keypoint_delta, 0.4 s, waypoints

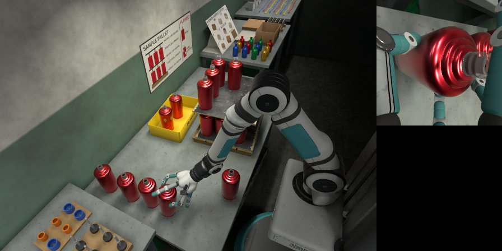R -152 910 528, -77 62 -17, -22 0 98, 74, tips 0 -51 146, 100 -33 139, 25 38 146, -23 32 146, -102 -33 138. Base. Camera 1040, -5 69 73, 100 8 0

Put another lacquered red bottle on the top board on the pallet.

R545432540497499514503499484t500533488i494502504m483473488r517478488l504501502 B500500500
